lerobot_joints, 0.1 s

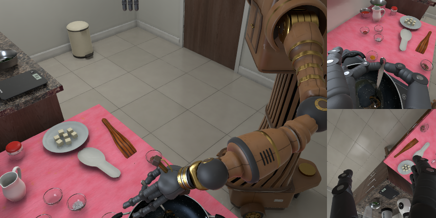R joints 111 -22 5 9 -114 -65, 665 31 528, 0 0 -100, 0 100 0, 126, tips 0 -75 145, 23 74 147, 0 74 147, -23 74 147. L joints -1 74 64 125 -47 25, 575 694 214, 78 -24 -57, -29 -96 0, 6, tips 0 14 129, 23 -86 141, 0 -9 131, -23 -85 142. Torso joints 771. Camera 486 1210 921, 4 -78 -63, -100 -4 -1
{"right_j1.pos": 110.7, "right_j2.pos": -22.4, "right_j3.pos": 5.2, "right_j4.pos": 8.5, "right_j5.pos": -114.3, "right_j6.pos": -65.3, "right_grip.pos": 100, "right_thumb_x.pos": 0.0, "right_thumb_y.pos": -75.3, "right_thumb_z.pos": 145.1, "right_index_x.pos": 23.0, "right_index_y.pos": 73.6, "right_index_z.pos": 146.7, "right_middle_x.pos": 0.0, "right_middle_y.pos": 73.6, "right_middle_z.pos": 146.7, "right_ring_x.pos": -23.0, "right_ring_y.pos": 73.6, "right_ring_z.pos": 146.7, "left_j1.pos": -1.2, "left_j2.pos": 73.9, "left_j3.pos": 64.2, "left_j4.pos": 124.7, "left_j5.pos": -47.1, "left_j6.pos": 25.0, "left_grip.pos": 4, "left_thumb_x.pos": 0.0, "left_thumb_y.pos": 14.2, "left_thumb_z.pos": 128.9, "left_index_x.pos": 23.0, "left_index_y.pos": -85.6, "left_index_z.pos": 141.4, "left_middle_x.pos": 0.0, "left_middle_y.pos": -9.1, "left_middle_z.pos": 130.7, "left_ring_x.pos": -23.0, "left_ring_y.pos": -85.2, "left_ring_z.pos": 141.8, "t1.pos": 770.9}

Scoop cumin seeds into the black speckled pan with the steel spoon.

{"right_j1.pos": 110.5, "right_j2.pos": -22.5, "right_j3.pos": 5.5, "right_j4.pos": 8.5, "right_j5.pos": -114.4, "right_j6.pos": -65.3, "right_grip.pos": 100, "right_thumb_x.pos": 0.0, "right_thumb_y.pos": -75.3, "right_thumb_z.pos": 145.1, "right_index_x.pos": 23.0, "right_index_y.pos": 73.6, "right_index_z.pos": 146.8, "right_middle_x.pos": 0.0, "right_middle_y.pos": 73.6, "right_middle_z.pos": 146.8, "right_ring_x.pos": -23.0, "right_ring_y.pos": 73.6, "right_ring_z.pos": 146.8, "left_j1.pos": -9.7, "left_j2.pos": 78.1, "left_j3.pos": 63.1, "left_j4.pos": 147.2, "left_j5.pos": -45.6, "left_j6.pos": 8.5, "left_grip.pos": 0, "left_thumb_x.pos": 0.0, "left_thumb_y.pos": 12.0, "left_thumb_z.pos": 128.4, "left_index_x.pos": 23.0, "left_index_y.pos": -86.1, "left_index_z.pos": 140.7, "left_middle_x.pos": 0.0, "left_middle_y.pos": -2.3, "left_middle_z.pos": 125.9, "left_ring_x.pos": -23.0, "left_ring_y.pos": -85.1, "left_ring_z.pos": 141.9, "t1.pos": 770.9}
